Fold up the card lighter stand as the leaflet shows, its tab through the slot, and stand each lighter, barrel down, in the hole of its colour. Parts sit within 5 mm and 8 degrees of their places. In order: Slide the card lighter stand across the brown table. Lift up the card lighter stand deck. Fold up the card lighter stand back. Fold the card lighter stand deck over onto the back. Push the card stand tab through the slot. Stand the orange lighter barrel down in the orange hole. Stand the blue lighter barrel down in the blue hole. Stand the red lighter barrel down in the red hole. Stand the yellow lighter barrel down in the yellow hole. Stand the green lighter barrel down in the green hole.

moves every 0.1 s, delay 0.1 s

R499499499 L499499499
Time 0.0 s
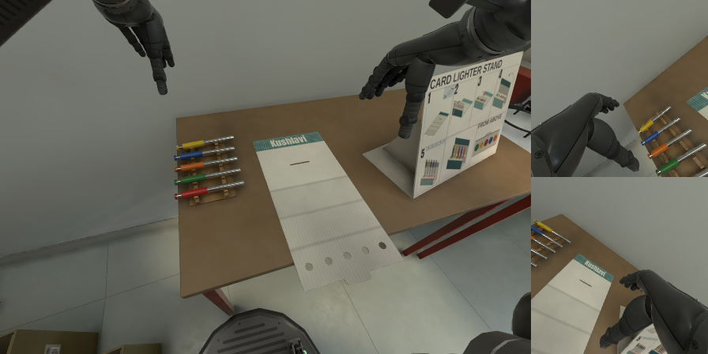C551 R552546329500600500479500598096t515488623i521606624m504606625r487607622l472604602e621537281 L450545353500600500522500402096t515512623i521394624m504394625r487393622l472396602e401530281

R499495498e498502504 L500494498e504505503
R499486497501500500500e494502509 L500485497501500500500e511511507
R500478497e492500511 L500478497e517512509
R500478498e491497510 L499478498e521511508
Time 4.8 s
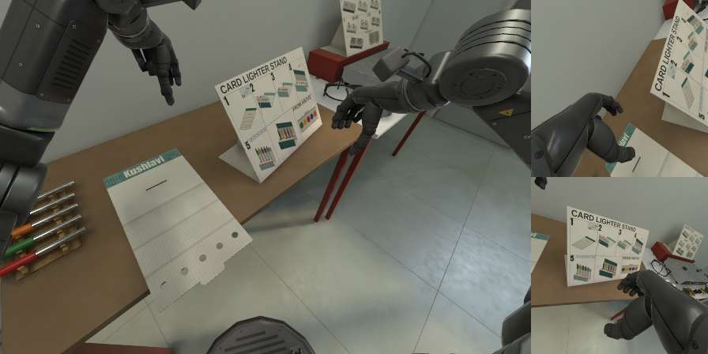C548 R537570339472596496489501599059t515510624i521583626m504584625r488584622l473587609e619557287 L447550361499600504517504402057t515490624i524419626m506416625r490460566l478461560e409551290

R473548503477520514500t500512500i500489500m500488500r500488500l500487500 L496510503503503500500t500489500i500505500m500512500
R477541499476521510500t500502500i500499500m500499500r500495500l500494500 L496513501503503501500t500492500i500506500m500505500
R481536495475522508500t501513498i500493499m500497499r500495500l500496500 L496515500504504502500t500498500m500505500
R484533492475522506500t500501500i500497500m500496500r500498500 L497516500504505502500t500497500
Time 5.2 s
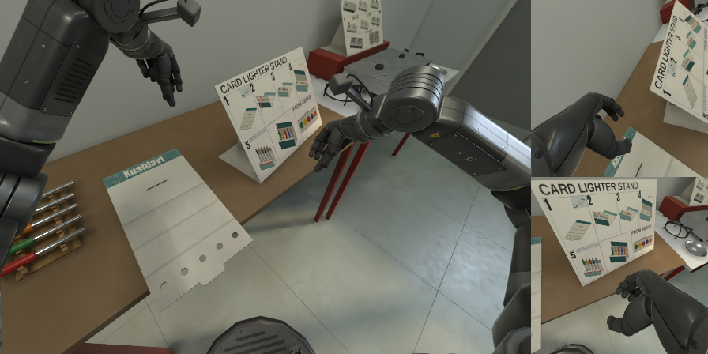C548 R529585338457588478511529595044t515519624i521577625m504578625r488576622l473578609e614564292 L446555362498600508513508401041t515481624i524426626m506425625r490460566l478461560e406556288

R487529491476522504500t500501500i500498500m500499500 L496517500504505501500t500496499i500503499m500504499r500500499
R488526489475522503500t501513497i500492498m500495499 L496517500504505501500t499500500i500500499m501501500r500499500
R489524486475522502500t500501500i500499500m500499500 L496518500504506501500t499500500i500499500r500499500
R491522484475522501500t499497500 L497517497503506501500t500501500r500500501
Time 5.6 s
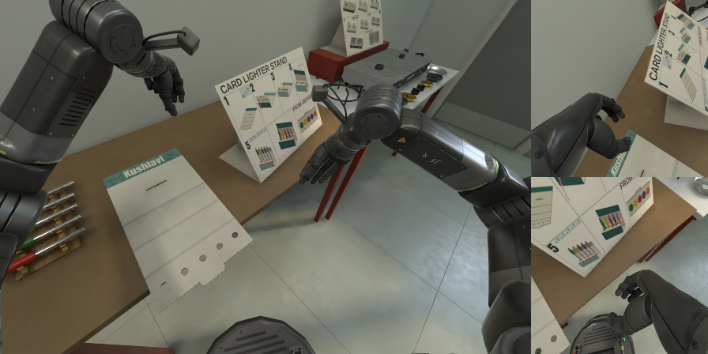C548 R524595334444576466534559573027t516529623i521569624m504573625r488574622l473576609e608569296 L445562363497599513506514401037t515480624i524427625m507427625r490459566l478461560e403562285

R493519483475522500500t499492502i500504501 L498518492502505501500
R494517482475522499500 L499517488502505502500
R495515480474522499500 L499517487503506502500
R496513479474521498500 L499517486502506502500r500500499
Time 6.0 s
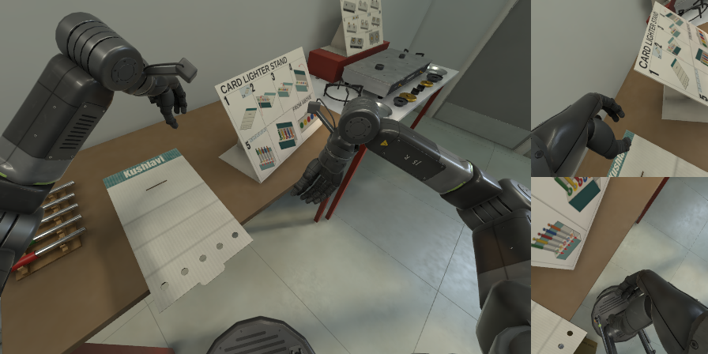C548 R521602327434563460551577538038t515521625i521573625m504573625r488574622l473576609e606573298 L445569359495598517498517401038t515480624i524427625m507427625r490460567l478461560e399568281

R498511479474521497500 L499518486502506501500
R498510479474520496500e498505500 L500517486502506501500
R499509480474520496500 L499517486501506501500
R499508479473520495500 L499515485500506501500
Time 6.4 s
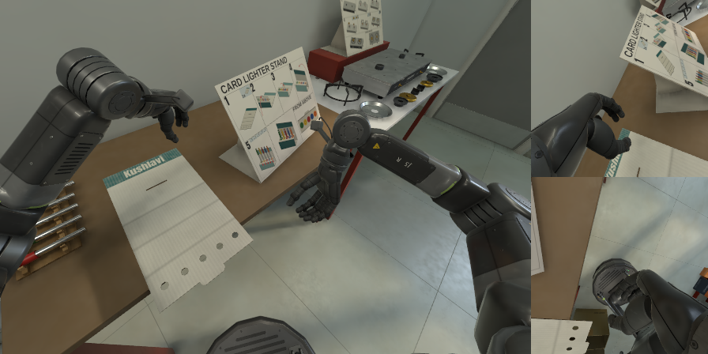C548 R520606318424551460559580488038t515521625i521573625m504573625r488574622l473576609e605575297 L445577354495598520489519402038t515480624i524427625m507427625r490460566l478461560e394574276

R499508480473519494500 L498515484500506501500
R498507480472518494500 L499514483500506501500e488507486
R497507481472518493500 L498515483499505502500
R497506481472517493500 L498514484499505501500
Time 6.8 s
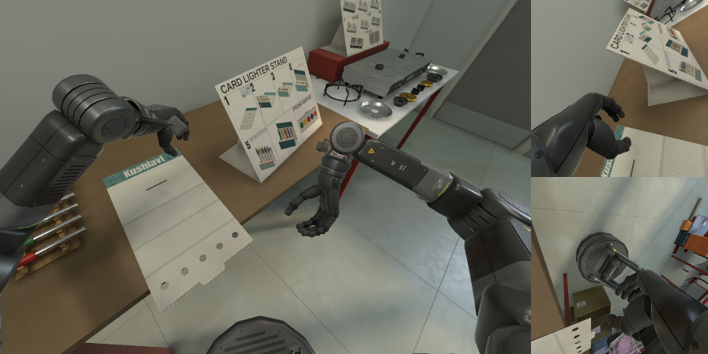C548 R520609312419544462558565451038t515521625i521573625m504573625r488574622l473576609e605579296 L444582349495598520482519403038t515480624i524427625m507427625r490460566l478461560e390577271

R497507481472516493500 L498515484499506501500
R497507481471516492500 L497515483499506501500
R496506482471515492500 L496514483498506501500
R495505483471514492500 L495514483497506500500
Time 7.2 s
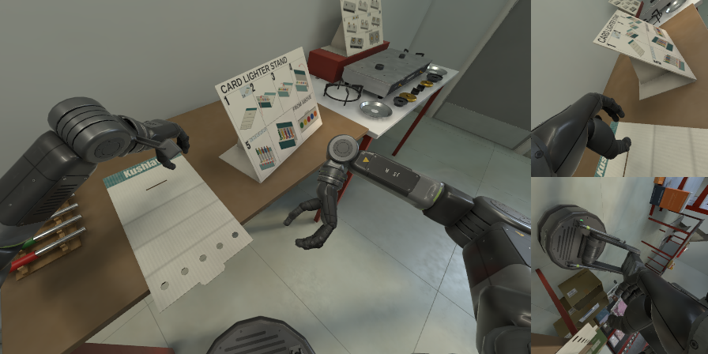C548 R518612305415538464548530418038t515521625i521573625m504573625r488574622l473576609e605582294 L443589342495598518474516405038t515480624i524427625m507427625r490460566l478461560e386580265

R494506484471513492500 L494514484497506500500
R494506484470512491500 L494513484497506500500
R493506485470511491500 L494513484497506501500
R493506485469511491500 L494513484497506500500
